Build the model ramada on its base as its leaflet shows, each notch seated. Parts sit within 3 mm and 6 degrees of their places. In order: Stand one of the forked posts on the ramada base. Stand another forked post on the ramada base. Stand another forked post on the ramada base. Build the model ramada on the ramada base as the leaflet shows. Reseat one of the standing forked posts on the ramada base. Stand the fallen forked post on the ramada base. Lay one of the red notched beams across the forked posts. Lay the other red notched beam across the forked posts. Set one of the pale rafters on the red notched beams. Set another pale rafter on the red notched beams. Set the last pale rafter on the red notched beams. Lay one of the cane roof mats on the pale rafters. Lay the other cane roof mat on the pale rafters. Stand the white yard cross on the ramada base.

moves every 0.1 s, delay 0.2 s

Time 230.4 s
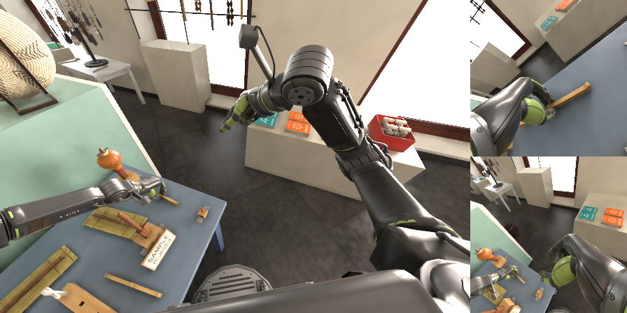C548 R497563337433574495512518598019t515523624i515571625m506543574r490540566l478539560e582576315 L418661335500600500463500407004t515462624i524444625m507443625r490460563l479461557e377571258 E492548

L501461499i498509497r500500497l500500498
L501454499
L502451499r500499497l500500498
L502450499
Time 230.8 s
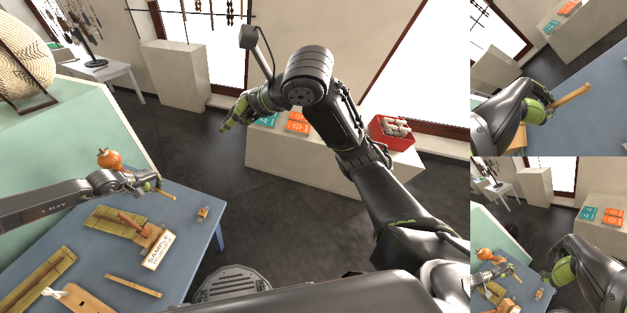C548 R497563337433574495512518598019t515523624i515571625m506543574r490540566l478539560e582576315 L418649336500600500463500407004t515462624i524444625m507443625r490460560l479460554e375564256 E492548

L502456499
L501465499r499499499l500499499
L501479499
L501490499
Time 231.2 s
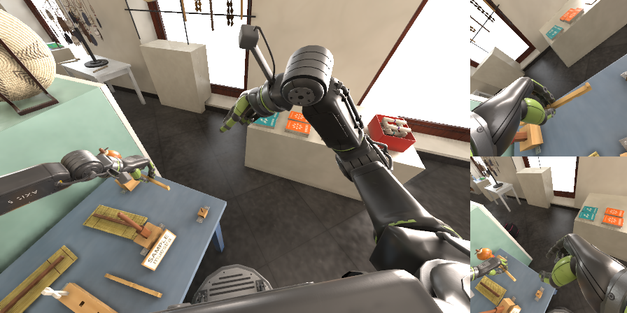C548 R497563337433574495512518598019t515523624i515571625m506543574r490540566l478539560e582576315 L418627336500600500463500407004t515462624i524444626m507443625r491459557l479460552e372557251 E492548

Lr500498499l500499499
hold
hold
hold
hold
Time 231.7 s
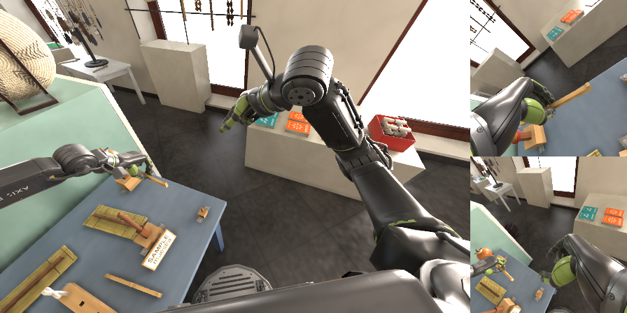C548 R497563337433574495512518598019t515523624i515571625m506543574r490540566l478539560e582576315 L418623336500600500463500407004t515462624i524444626m507443625r490457556l478458551e372556250 E492548

L502499500
hold
L501499500
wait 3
B500500505
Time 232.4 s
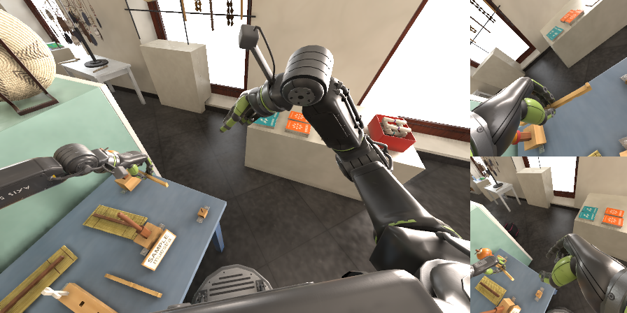C548 R497563337433574495512518598019t515523624i515571625m506543574r490540566l478539560e582576315 L418623336500600500463500407004t515462624i524444626m507443625r490457556l478458551e372556250 E492548

Lt503484494 B499501513
B499502523
B499503532
B498503540
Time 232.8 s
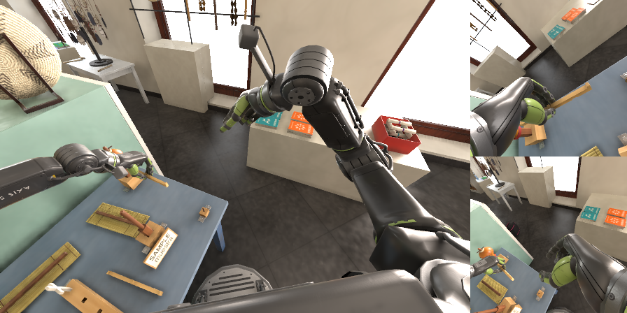C548 R497563337433574495512518598019t515523624i515571625m506543574r490540566l478539560e582576314 L418623336500600500463500407004t515462624i524444626m507443625r490457556l478458551e372556251 E492548

B497504548
B497505555
B497505562
B496505568
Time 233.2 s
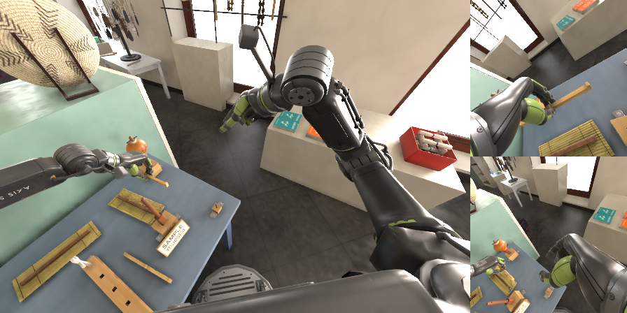C548 R497563337433574495512518598019t515523624i515571625m506543574r490540566l478539560e584576313 L418623336500600500463500407004t515462624i524444626m507443625r490457556l478458551e373556253 E492548

B496506572
B496506575
B496506579
B496506580
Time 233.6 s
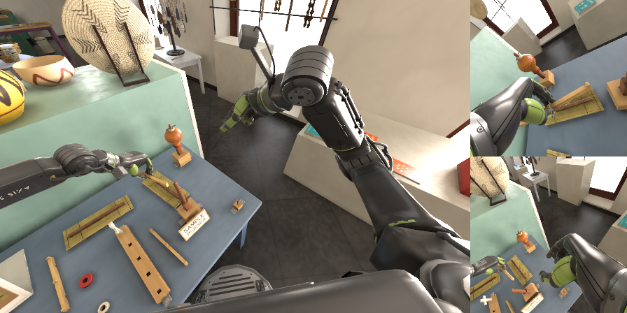C548 R497563337433574495512518598019t515523624i515571625m506543574r490540566l478539560e582576314 L418623336500600500463500407004t515462624i524444626m507443625r490457556l478458551e372556250 E492548

B496506580
B496506579
B496506577
B496506573
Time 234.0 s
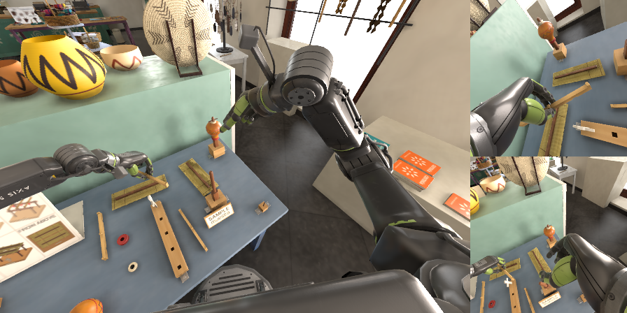C548 R497563337433574495512518598019t515523624i515571625m506543574r490540566l478539560e585576312 L418623336500600500463500407004t515462624i524444626m507443625r490457556l478458551e373556254 E492548

B496506570
B497505565
B497505559
B497504552
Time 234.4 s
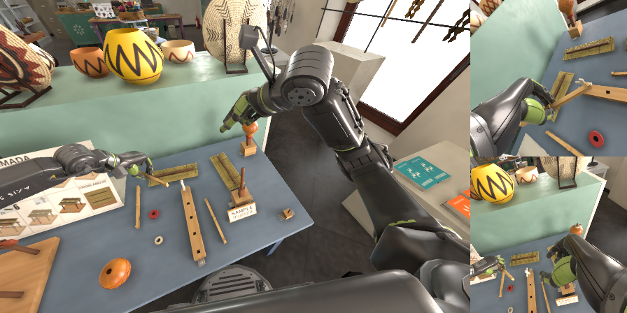C548 R497563337433574495512518598019t515523624i515571625m506543574r490540566l478539560e584576313 L418623336500600500463500407004t515462624i524444626m507443625r490457556l478458551e373556253 E492548

B498504544
B498503537
B499502528
B499501518
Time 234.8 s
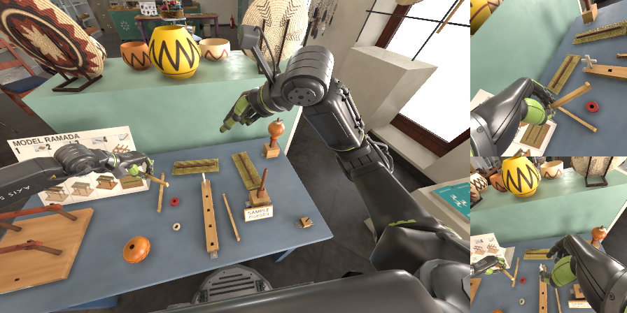C548 R497563337433574495512518598019t515523624i515571625m506543574r490540566l478539560e583576314 L418623336500600500463500407004t515462624i524444626m507443625r490457556l478458551e373556252 E492548

B500501509
hold
hold
hold
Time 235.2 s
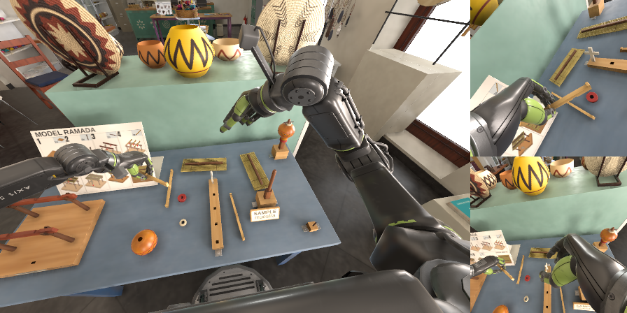C548 R497563337433574495512518598019t515523624i515571625m506543574r490540566l478539560e582576315 L418623336500600500463500407004t515462624i524444626m507443625r490457556l478458551e372556250 E492548

hold
L500498498500499500500
L495497496500496500500
L488496494500491500500
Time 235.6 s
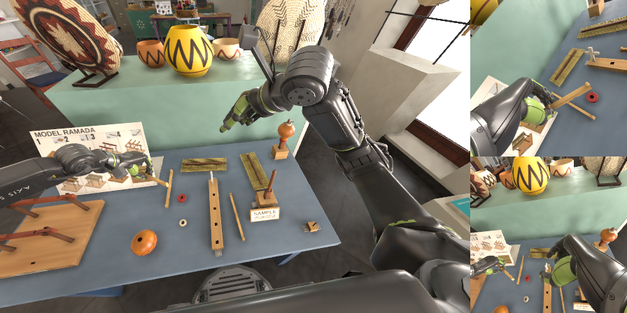C548 R497563337433574495512518598019t515523624i515571625m506543574r490540566l478539560e582576315 L418623336500600500463500407004t515462624i524444626m507443625r490457556l478458551e372556250 E492548

L480495491501486500500
L475495489501483500500
L473495488500482500500
L473494488500481500500
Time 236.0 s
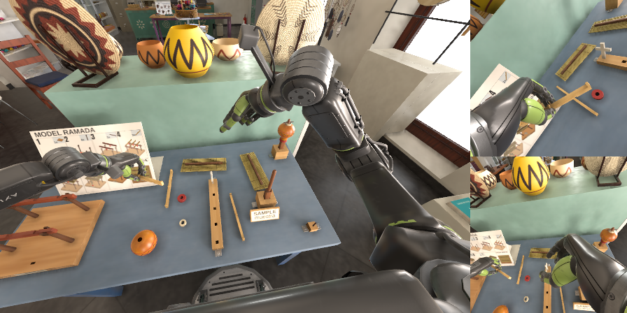C548 R497563337433574495512518598019t515523624i515571625m506543574r490540566l478539560e582576315 L411622333500600501479501402004t515462624i524444626m507443625r490457556l478458551e371555245 E492548

L473494488500481500500
L473494488500482500500
L473494489501482500500
L474494489501481500500
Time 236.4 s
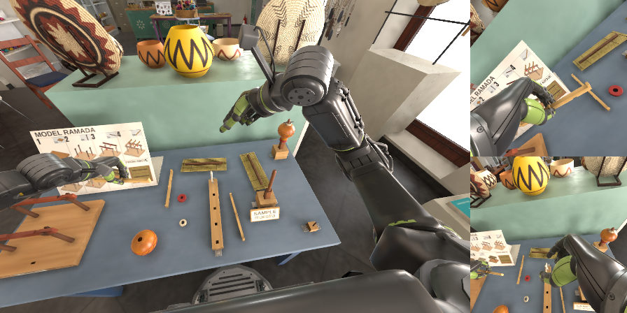C548 R497563337433574495512518598019t515523624i515571625m506543574r490540566l478539560e582576315 L400620329501600501504501400004t515462624i524444626m507443625r490457556l478458551e369555236 E492548

L474494488500481500500
L473493488500482500500
L473494488500482501500
L473494488500481501500
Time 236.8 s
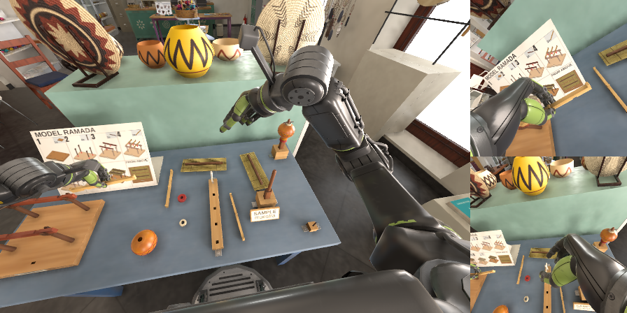C548 R497563337433574495512518598019t515523624i515571625m506543574r490540566l478539560e582576315 L388618324501600502532501405004t515462624i524444626m507443625r490457556l478458551e369555230 E492548

L474494488500481500500
L474494488500482500500
L474494488500482501500
L473494488500481501500
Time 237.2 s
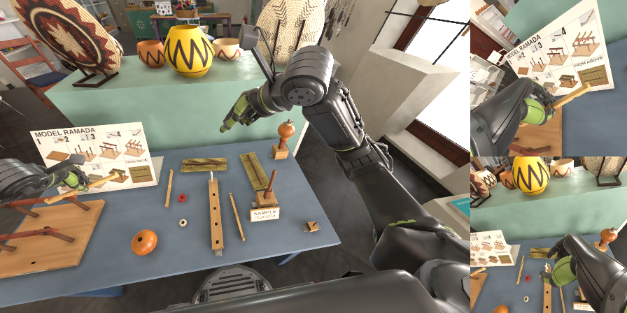C548 R497563337433574495512518598019t515523624i515571625m506543574r490540566l478539560e582576315 L374616319500600502560502420004t515462624i524444626m507443625r490457556l478458551e369554225 E492548

L473494488501481500500
L474494489501482500500
L474494488500482501500
L474495488500482501500
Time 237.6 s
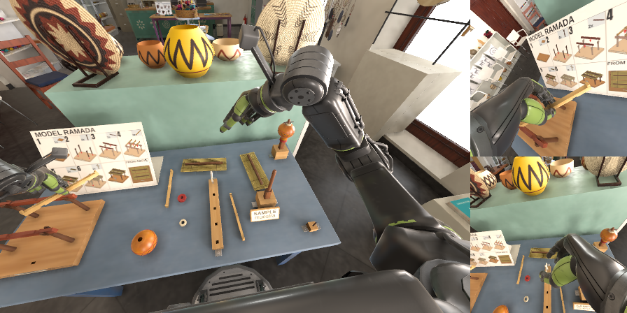C548 R497563337433574495512518598019t515523624i515571625m506543574r490540566l478539560e582576315 L362614314499600503580503441004t515462624i524444626m507443625r490457556l478458551e369554223 E492548

L473495489500481500500
L473496489500481500500
L474497488500482501500
L474499488500482501500
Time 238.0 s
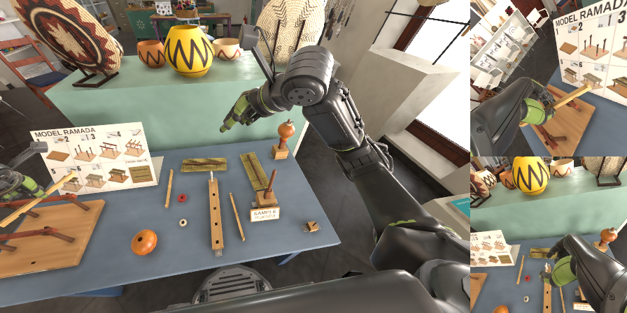C548 R497563337433574495512518598019t515523624i515571625m506543574r490540566l478539560e582576315 L349612309498600502594503466004t515462624i524444626m507443625r490457556l478458551e369554223 E492548

L474502489500482501500
L475505489500481501500
L477510489500481501500
L480515491500482500500
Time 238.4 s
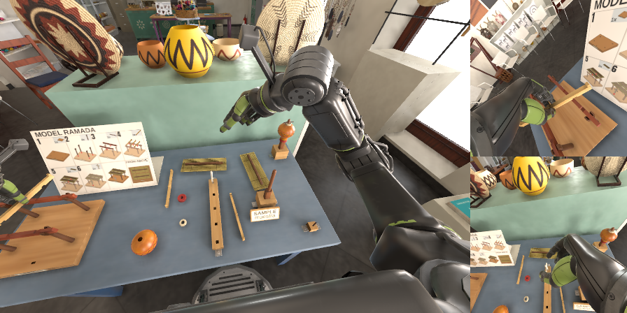C548 R497563337433574495512518598019t515523624i515571625m506543574r490540566l478539560e582576315 L337613304496600501600504493004t515462624i524444626m507443625r490457556l478458551e369554225 E492548

L486516494500486500500e500500514
L493515496500490501500
L498510498
R502500499 L500507498
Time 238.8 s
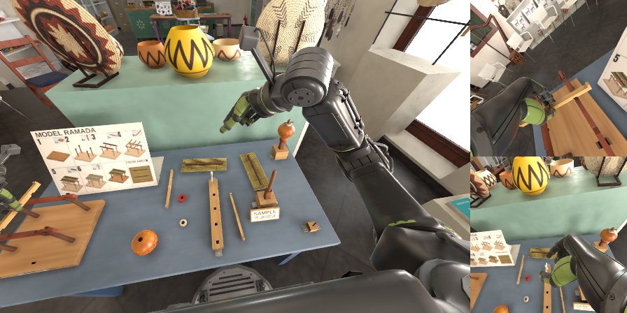C548 R498564337433574495512518598019t515523624i515571625m506543574r490540566l478539560e582577315 L329621301496600500598504517004t515462624i524444626m507443625r490457556l478458551e369556230 E492548

hold
L501500499
hold
hold
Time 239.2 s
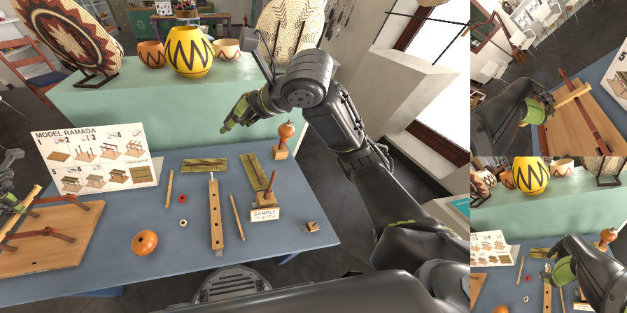C548 R498564337433574495512518598019t515523624i515571625m506543574r490540566l478539560e582577314 L328624301495600500598504520004t515462624i524444626m507443625r490457556l478458551e369556232 E492548

Lt503484494i498510496l501501502
hold
hold
Ll501501501
hold
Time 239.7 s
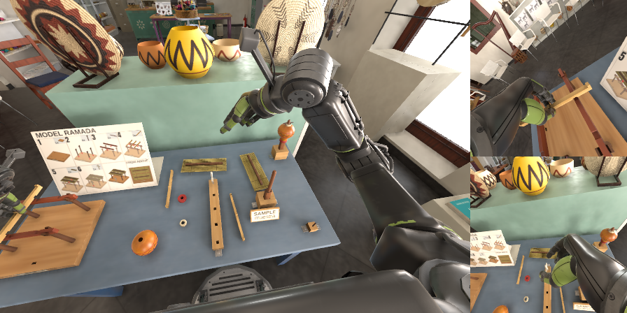C548 R498564337433574495512518598019t515523624i515571625m506543574r490540566l478539560e582577314 L328624301495600500598504520004t515462624i525444625m507443625r490457556l479459552e369556232 E492548

Ll501501501
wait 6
L501499499500499500500
L500500499
L500502498499499500500
L500504498
